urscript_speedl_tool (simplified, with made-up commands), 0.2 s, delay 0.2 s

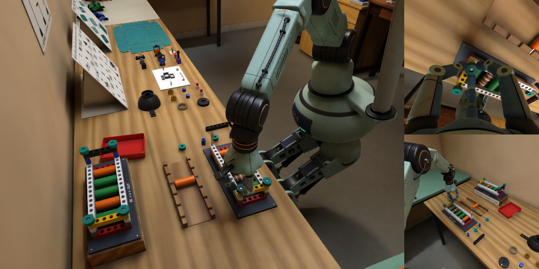R 88 603 506, 0 100 0, -29 0 96, 20, tips 0 -18 146, 16 10 147, -16 9 146. Base. Camera 683, -2 64 77, 100 3 0

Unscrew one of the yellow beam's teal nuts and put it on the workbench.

speedl(in_tool([-0.003, -0.003, 0.000, 0.00, 0.00, -2.16]), a=5)
rq_move(247)
set_thumb([0.000, 0.000, 0.000])
set_index([0.000, 0.000, 0.000])
set_middle([0.000, 0.000, 0.000])
set_base([0.000, 0.000, 0.00])
